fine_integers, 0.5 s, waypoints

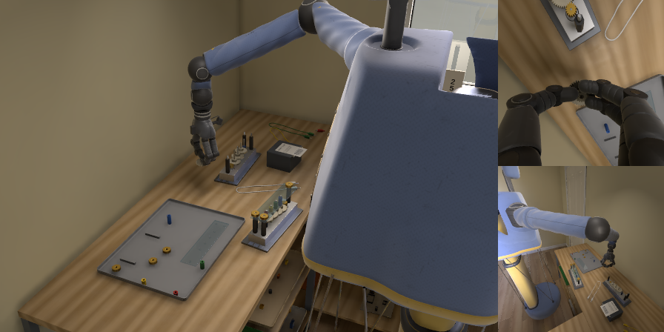R 743 -514 137, 0 1 -100, -84 54 0, 5, tips 0 -16 158, 15 5 158, -15 18 160. Base. Camera -69 1045 1127, 32 -80 -50, -93 -38 1
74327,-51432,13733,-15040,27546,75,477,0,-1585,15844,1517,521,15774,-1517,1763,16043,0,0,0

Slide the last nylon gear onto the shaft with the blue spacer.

71037,-70116,14619,-18145,25662,-74,0,0,-1234,15696,1517,494,15754,-1517,1150,15713,-1,-5,1
